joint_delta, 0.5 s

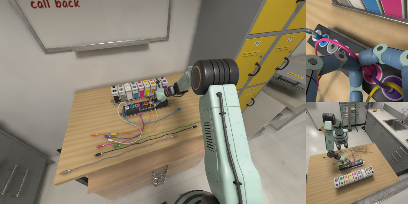R joints 16 41 91 78 55 25, 632 22 85, 45 68 -57, 9 -67 -74, 4, tips 0 -4 133, 15 2 133, -10 4 132. Torso joints 291. Base. Camera 48 184 647, 68 -23 -70, -32 -95 0

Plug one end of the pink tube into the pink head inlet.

R501491515496481484496t500505496i491501496m504499498 B500500500
